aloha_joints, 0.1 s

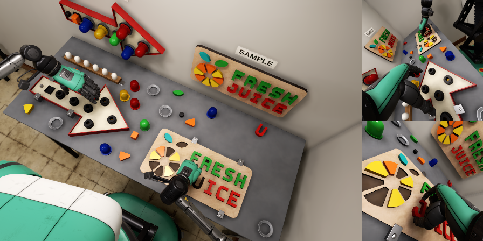R joints 31 53 -65 136 7 -90 68, 360 -147 26, 2 -17 -99, 100 1 2, 32, tips 15 13 124, 15 76 125, 7 45 63, -10 43 56, -22 42 51. L joints 45 81 -43 98 118 -74 -71, 423 346 146, 1 -1 -100, -17 99 -1, 96, tips 15 12 123, 21 -106 124, 4 -106 125, -13 -107 122, -28 -104 102. Torso joints 286. Base. Camera 158 -150 960, 39 12 -91, 43 -90 7
[0.788, 1.414, -0.750, 1.716, 2.060, -1.292, -1.246, 1.00, 0.015, 0.012, 0.123, 0.021, -0.106, 0.124, 0.004, -0.106, 0.125, -0.013, -0.107, 0.122, -0.028, -0.104, 0.102, 0.547, 0.921, -1.128, 2.370, 0.114, -1.568, 1.183, 0.34, 0.015, 0.013, 0.124, 0.015, 0.076, 0.125, 0.007, 0.045, 0.063, -0.010, 0.043, 0.056, -0.022, 0.042, 0.051, 0.286, 0.000, 0.000, 0.000]

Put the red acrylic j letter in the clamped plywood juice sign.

[0.788, 1.414, -0.750, 1.716, 2.060, -1.292, -1.246, 1.00, 0.015, 0.012, 0.123, 0.019, -0.106, 0.124, 0.004, -0.091, 0.125, -0.013, -0.099, 0.123, -0.028, -0.103, 0.103, 0.547, 0.921, -1.129, 2.370, 0.112, -1.568, 1.184, 0.18, 0.016, 0.034, 0.121, 0.017, 0.057, 0.121, 0.007, 0.044, 0.063, -0.010, 0.044, 0.056, -0.022, 0.042, 0.051, 0.286, 0.000, 0.000, 0.000]
